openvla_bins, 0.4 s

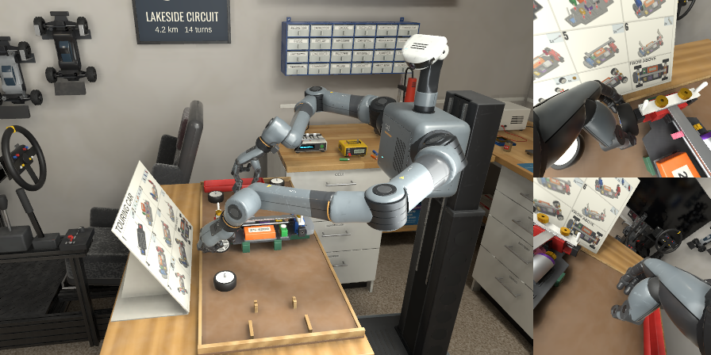R -71 14 1430, -1 91 42, -100 -2 3, 31, tips 17 23 123, 26 71 125, 6 70 124, -13 40 67. L -140 194 1187, 14 54 83, 96 -28 2, 55, tips 17 -11 124, 27 -83 125, 6 -82 125, -14 -43 57. Base. Camera 737, 1 -91 -41

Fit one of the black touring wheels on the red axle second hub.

128 128 128 128 128 128 83 128 128 128 128 128 128 128 128 128 128 128 128 127 126 132 128 128 128 108 128 128 128 128 128 128 128 128 128 128 128 128 128 128 128
